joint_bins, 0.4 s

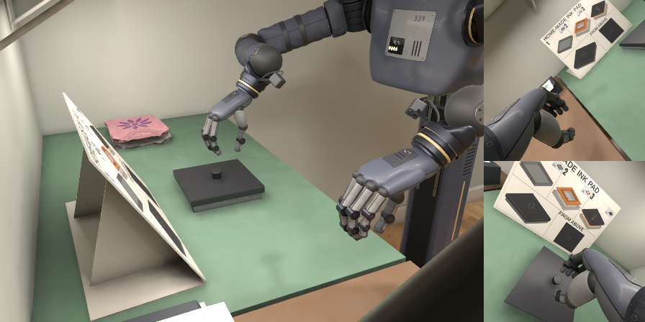R joints 67 33 -77 104 34 -86 79, 579 -105 115, 3 1 -100, 98 -18 3, 34, tips 15 22 124, 21 71 125, 4 71 125, -13 72 121, -27 73 109. L joints 55 71 -62 104 65 -41 17, 576 328 131, 16 -6 -99, -93 34 -17, 35, tips 15 -22 124, 21 -72 126, 4 -72 125, -13 -73 122, -28 -74 109. Torso joints 672. Camera 1016 710 483, -46 -79 -40, -86 51 -2

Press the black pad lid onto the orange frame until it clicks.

133 131 135 168 137 93 144 88 128 128 128 128 128 128 128 128 128 128 128 128 128 128 128 128 128 128 127 128 128 128 93 128 128 128 128 128 128 128 128 128 128 128 128 128 128 128 128
